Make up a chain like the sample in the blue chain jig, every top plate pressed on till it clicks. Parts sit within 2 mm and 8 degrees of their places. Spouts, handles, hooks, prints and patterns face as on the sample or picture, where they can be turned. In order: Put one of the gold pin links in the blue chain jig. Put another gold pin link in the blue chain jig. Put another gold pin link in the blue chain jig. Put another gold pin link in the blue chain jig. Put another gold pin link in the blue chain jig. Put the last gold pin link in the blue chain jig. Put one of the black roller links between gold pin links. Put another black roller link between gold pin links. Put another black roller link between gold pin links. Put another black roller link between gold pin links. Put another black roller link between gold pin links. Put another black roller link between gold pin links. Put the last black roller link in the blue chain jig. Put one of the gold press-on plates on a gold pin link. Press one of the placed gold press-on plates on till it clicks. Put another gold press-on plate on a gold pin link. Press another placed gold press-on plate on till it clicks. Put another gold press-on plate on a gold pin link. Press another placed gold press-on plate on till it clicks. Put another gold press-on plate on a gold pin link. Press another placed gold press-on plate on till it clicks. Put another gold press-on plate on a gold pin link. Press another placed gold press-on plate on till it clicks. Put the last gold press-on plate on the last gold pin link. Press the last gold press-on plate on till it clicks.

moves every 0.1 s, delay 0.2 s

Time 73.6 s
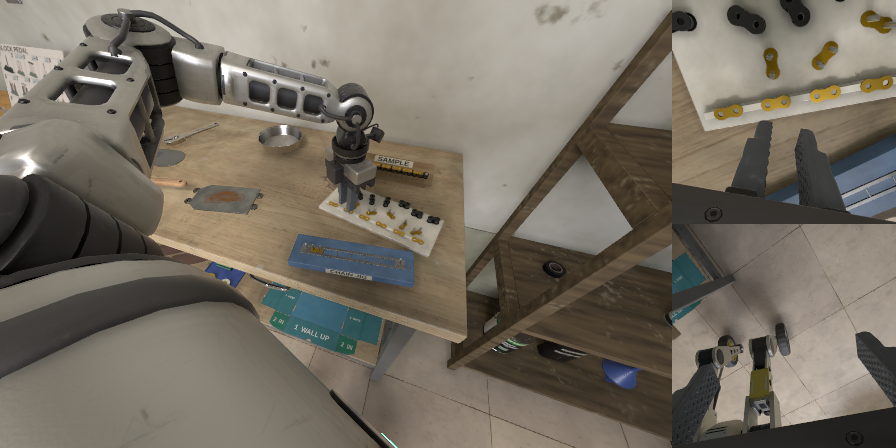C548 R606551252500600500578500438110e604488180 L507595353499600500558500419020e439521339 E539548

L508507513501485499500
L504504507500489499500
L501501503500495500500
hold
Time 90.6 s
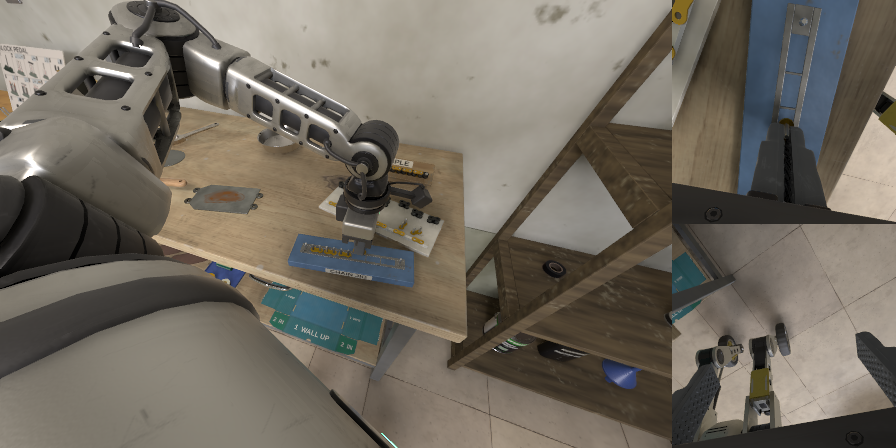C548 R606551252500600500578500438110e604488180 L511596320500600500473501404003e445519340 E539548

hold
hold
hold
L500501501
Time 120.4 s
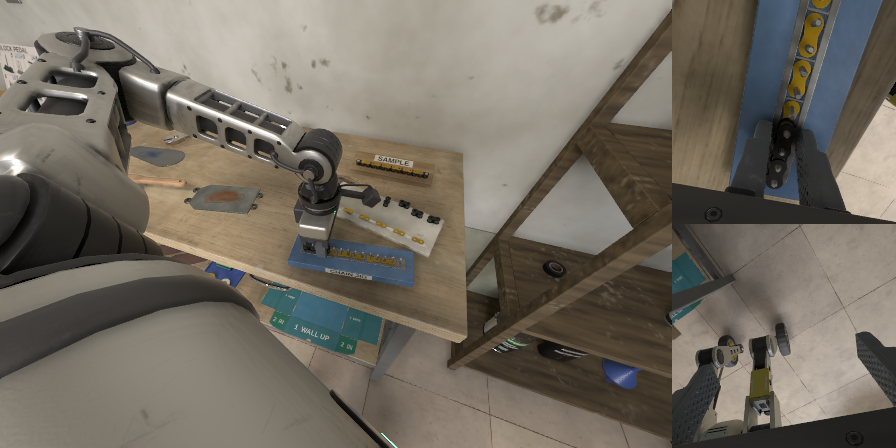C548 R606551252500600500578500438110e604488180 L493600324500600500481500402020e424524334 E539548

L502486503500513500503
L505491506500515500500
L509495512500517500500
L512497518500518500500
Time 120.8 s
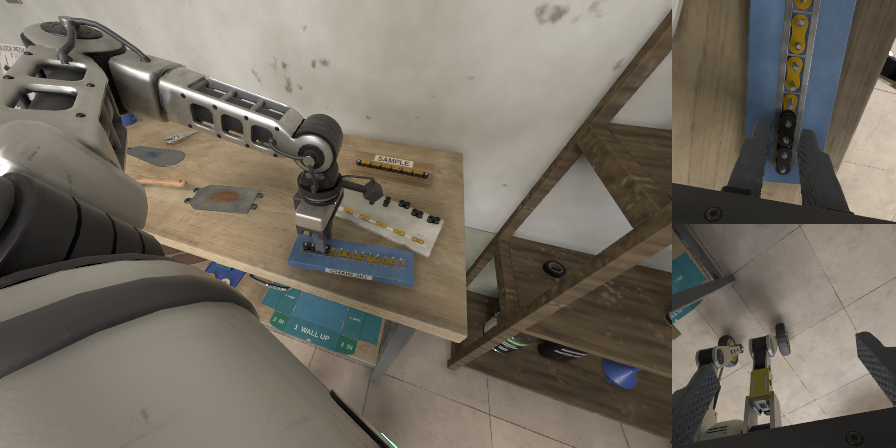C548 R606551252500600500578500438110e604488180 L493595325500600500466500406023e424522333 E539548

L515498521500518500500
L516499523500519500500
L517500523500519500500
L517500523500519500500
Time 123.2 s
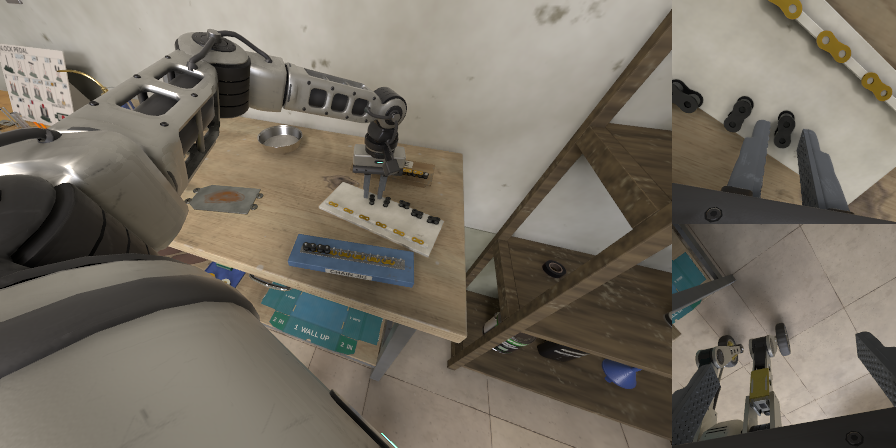C548 R606551252500600500578500438110e604488180 L523602366500600500401500510023e458526341 E539548

L500504500
hold
L500500500
L500499500500500500476
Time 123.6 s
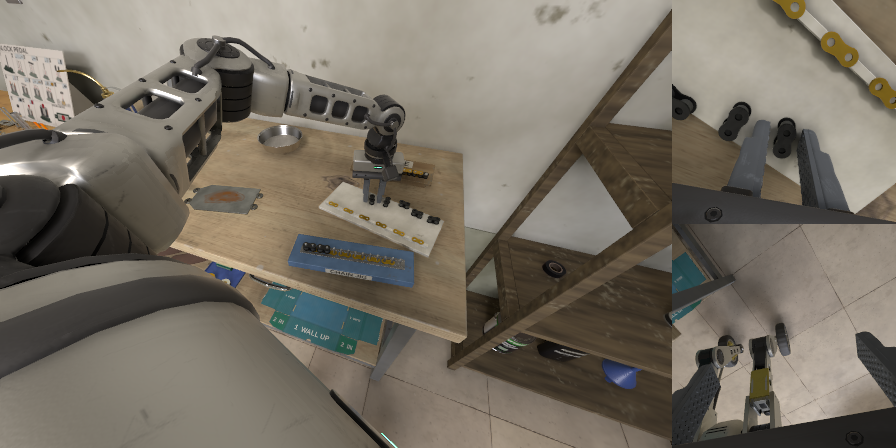C548 R606551252500600500578500438110e604488180 L523604366500600500400500510023e459527341 E539548

hold
hold
hold
hold
hold
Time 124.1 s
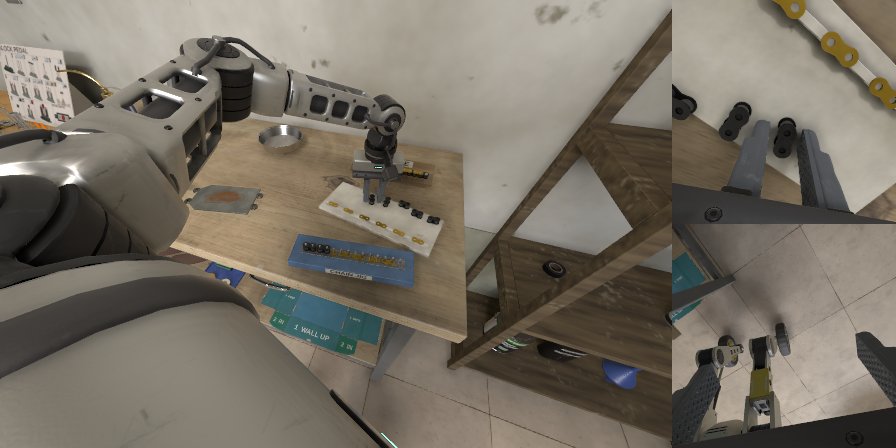C548 R606551252500600500578500438110e604488180 L523604366500600500400500510023e459527341 E539548

hold
hold
L500492500500495500500e498492499
L499483499500490500500
L498478497500487500500
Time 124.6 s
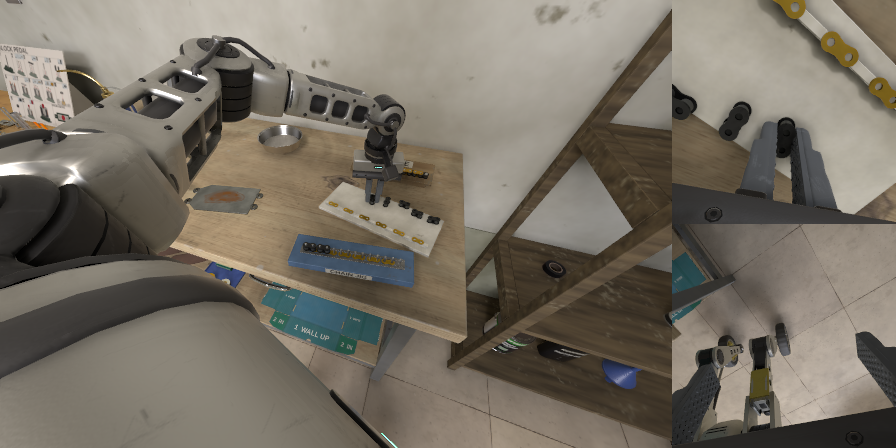C548 R606551252500600500578500438110e604488180 L523604366500600500400500509012e459527341 E539548

L497480493500486500500
L494484488500484500500
L491489482500482500500
L489494478500481500500
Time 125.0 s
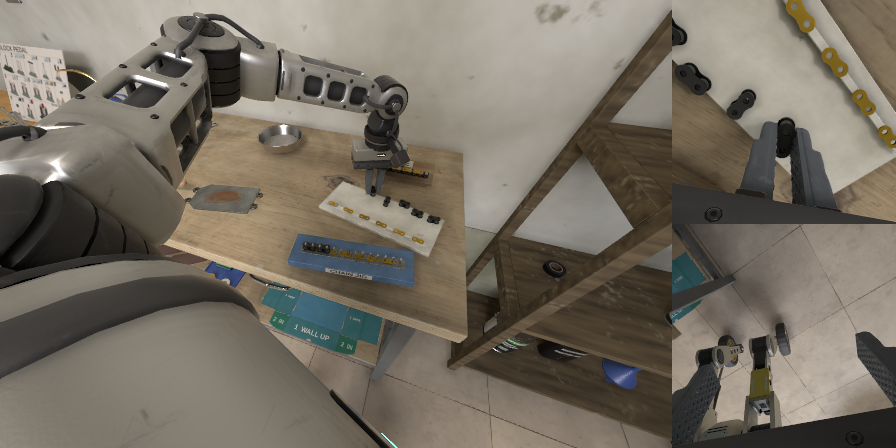C548 R606551252500600500578500438110e604488180 L522595364500600500401500488012e456522341 E539548

L487497477500481500500
L487499477500481500500
L488500476499481500500
L488500476499481500500
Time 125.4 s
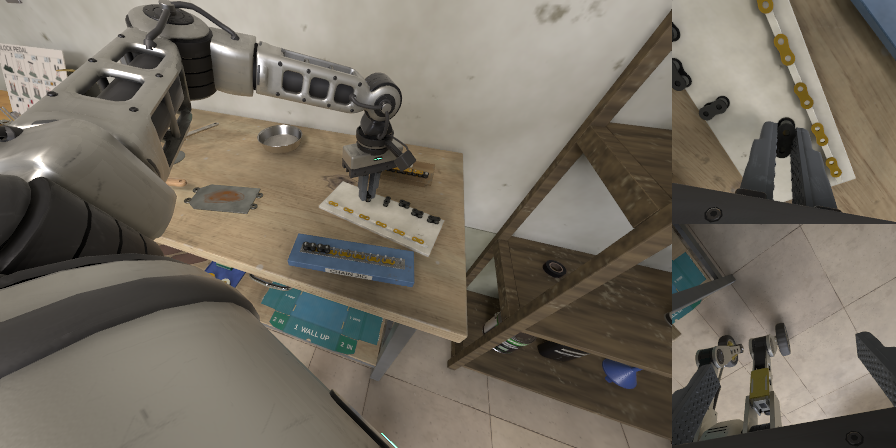C548 R606551252500600500578500438110e604488180 L517592355500600501408501461012e449519340 E539548

L488500476500481500500e487495497
L487500475500481500500
L487500476500482500500
L487501476499481501500
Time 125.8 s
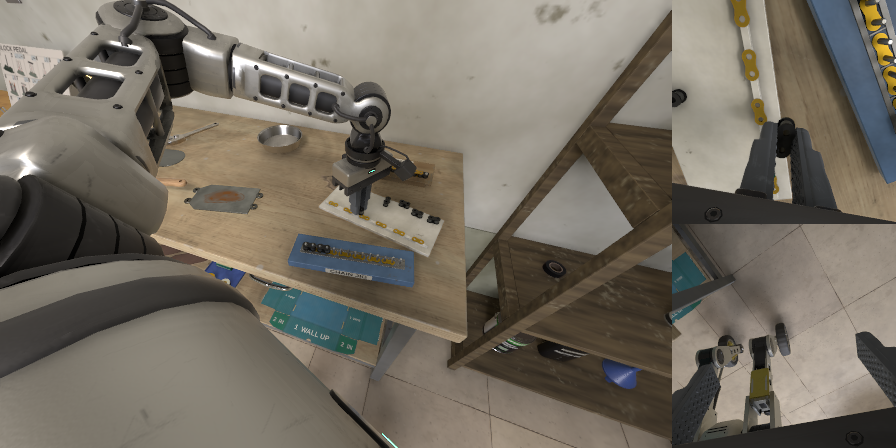C548 R606551252500600500578500438110e604488180 L511592344500600501423501436012e442518339 E539548

L488500476499481500500
L488500476500481500500
L488501476500481500500
L488502478500481500500
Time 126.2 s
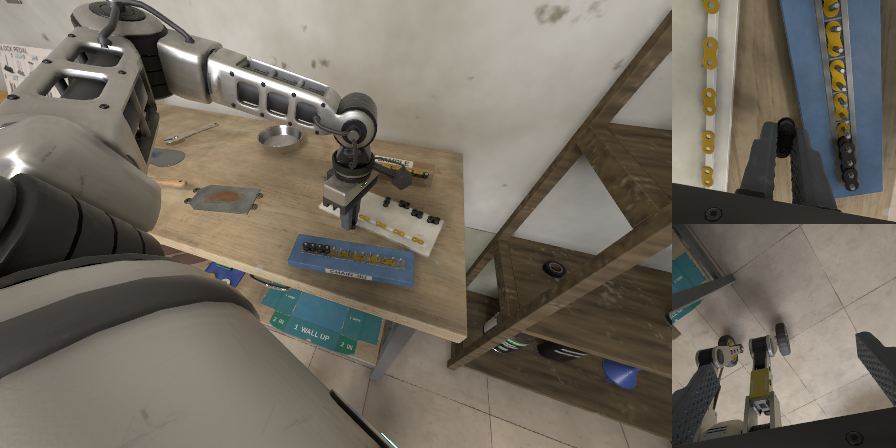C548 R606551252500600500578500438110e604488180 L506593333500600500444500417012e437518338 E539548

L490503480500482500500
L493504486500483500500
L495505491499485500500e499499499
L498505496499491500500
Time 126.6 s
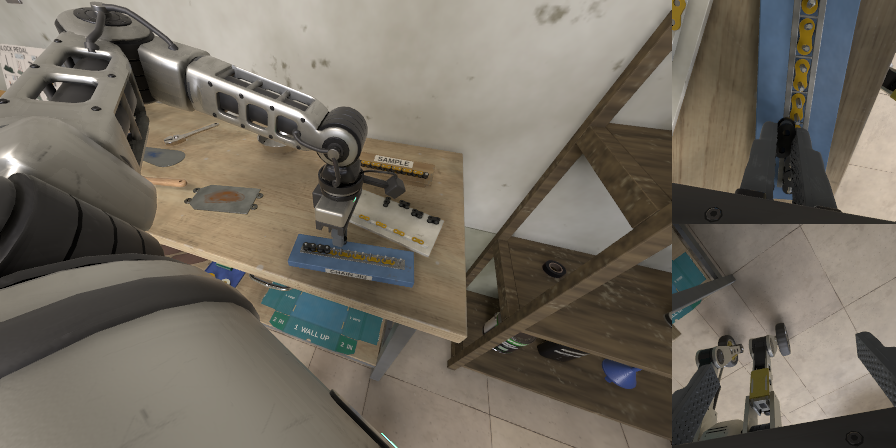C548 R606551252500600500578500438110e604488180 L501594324500600501470501405012e433519337 E539548

L500504499
hold
hold
hold
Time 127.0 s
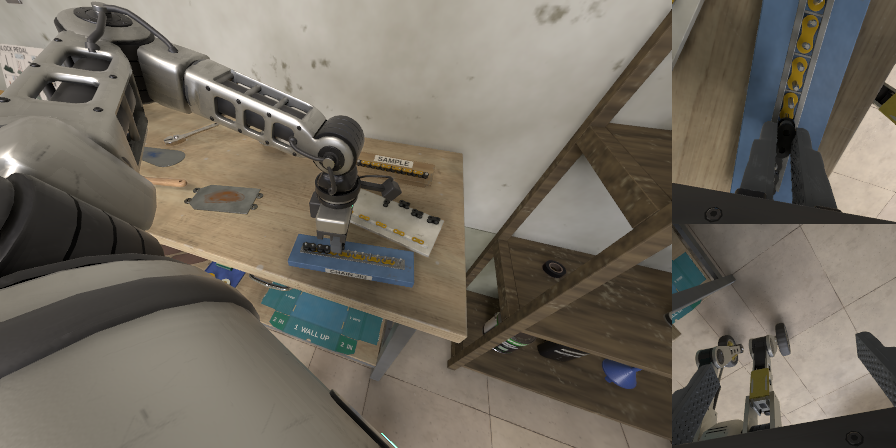C548 R606551252500600500578500438110e604488180 L500595322500600500481500402012e432519336 E539548

L500501500
hold
L500502500
L500503500
L500503500
L500503500
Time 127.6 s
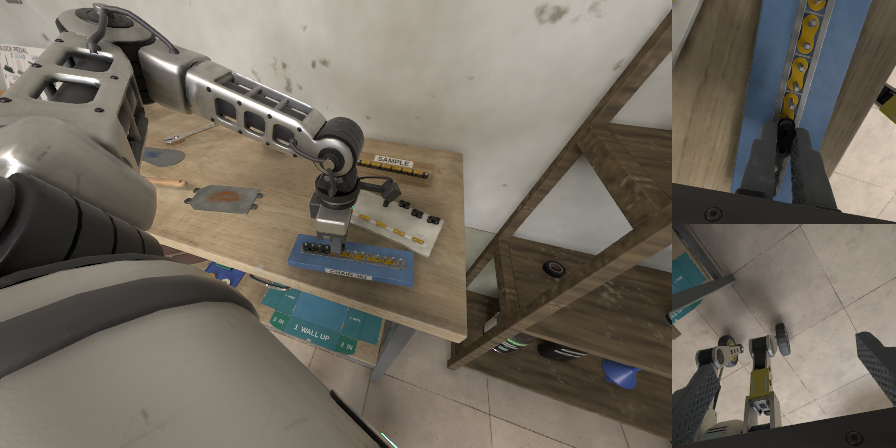C548 R606551252500600500578500438110e604488180 L500596322500600500480500402012e432520337 E539548

hold
hold
hold
L500504500
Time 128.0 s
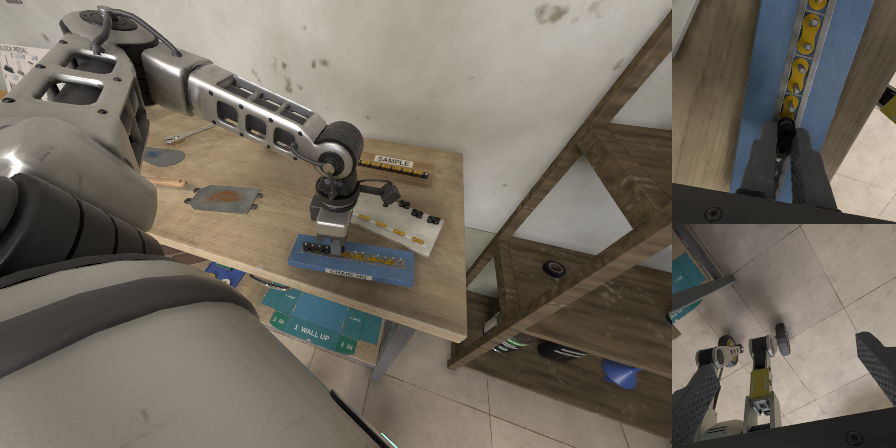C548 R606551252500600500578500438110e604488180 L500597322500600500480500402012e433520337 E539548

L500508500
L500508500
L500505500
hold
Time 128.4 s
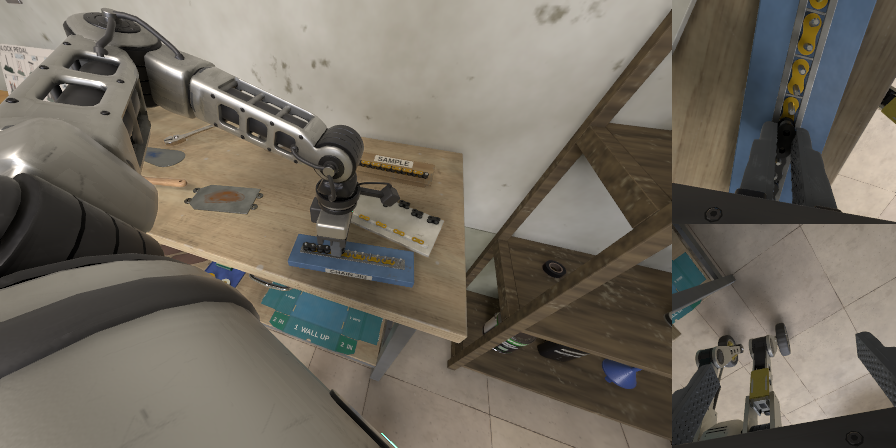C548 R606551252500600500578500438110e604488180 L500599322500600500480500402012e433521337 E539548

hold
L500500500
hold
L500500500500500500510
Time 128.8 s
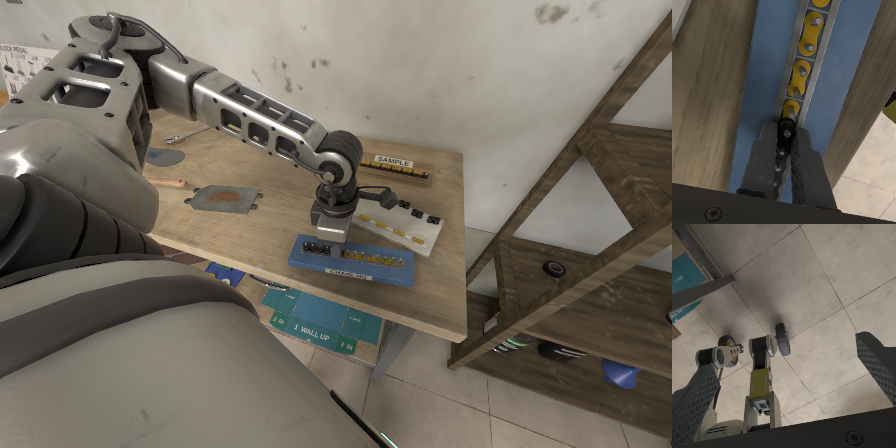C548 R606551252500600500578500438110e604488180 L500600322500600500481500402012e433521337 E539548

L500500500500500500508
hold
hold
hold
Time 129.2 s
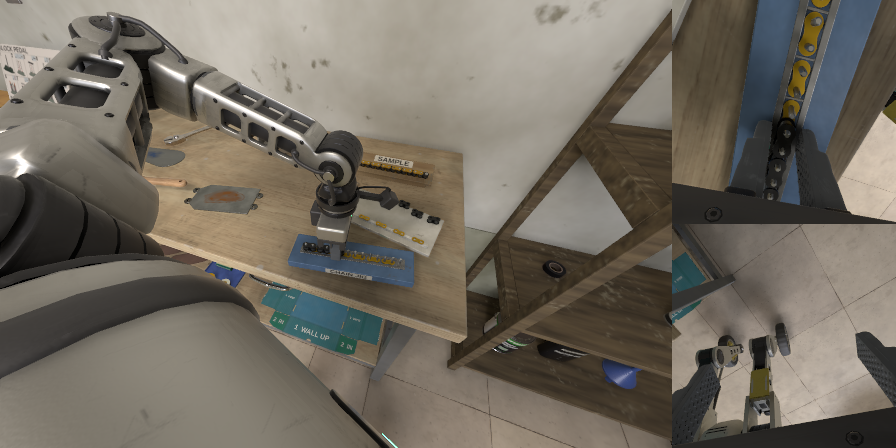C548 R606551252500600500578500438110e604488180 L500600322500600500481500402020e433521337 E539548

L500495500500497500500
L500487500500492500500
L501485502500489500503
L504490505500487501500
L509494511500484500500
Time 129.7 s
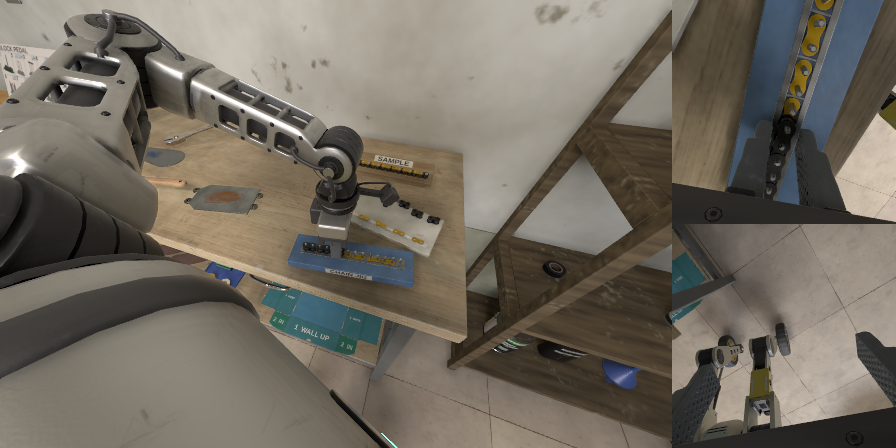C548 R606551252500600500578500438110e604488180 L500598322500600500486500401020e433521337 E539548

L513496517500483500500
L516498522500482500500
L519499525500482500500
L520499526500482500500e520495504
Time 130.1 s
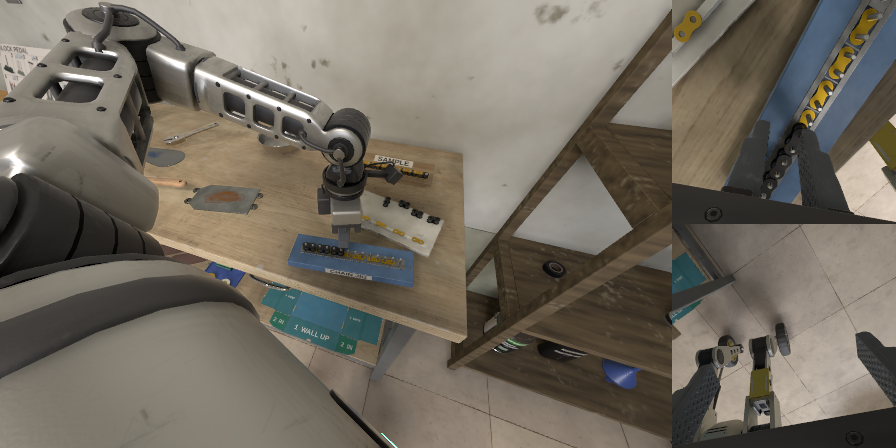C548 R606551252500600500578500438110e604488180 L504594327500600500509500400023e435519337 E539548

L520500526501482500500
L520500526501482500500
L520500526500482500500
L520500526500482500500
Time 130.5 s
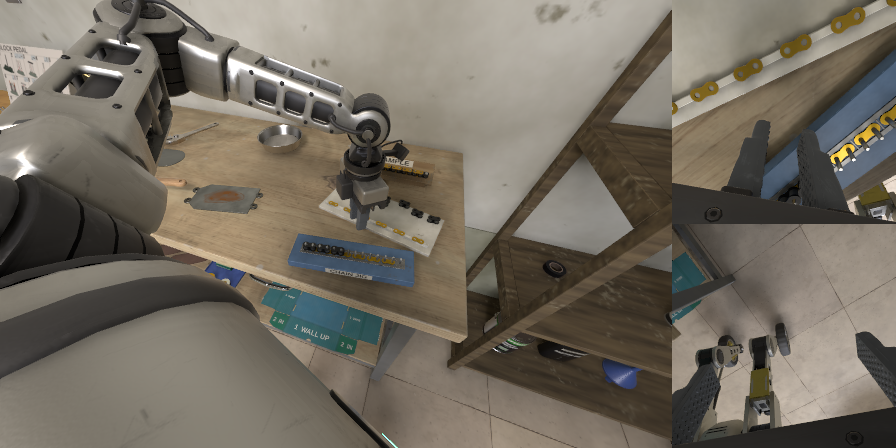C548 R606551252500600500578500438110e604488180 L512594338500600500537500407023e443518339 E539548

L520500525500483500500
L520501526501483500500
L520504526501482500500
L519509525500482500500
